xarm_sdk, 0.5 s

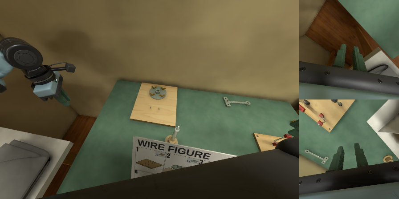R 259 -467 217, 0 1 -100, -58 81 0, 26. L 538 281 162, -1 0 -100, -99 -17 1, 17. Base. Head -10 52. Camera 202 -13 531, 61 -11 -79, -17 -98 0
right.set_servo_cartesian([259.5, -467.3, 217.3, 179.7, 0.5, -144.6])
right.set_gripper_position(201)
left.set_servo_cartesian([538.4, 280.7, 161.8, 179.4, 0.3, -80.4])
left.set_gripper_position(131)
base.move(0.0, 0.0, 0.0)
head.move(-9.9, 51.9)

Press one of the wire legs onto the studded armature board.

right.set_servo_cartesian([184.4, -533.2, 190.9, 179.8, 0.2, -155.0])
right.set_gripper_position(224)
left.set_servo_cartesian([538.4, 280.9, 161.5, 179.3, 0.3, -80.3])
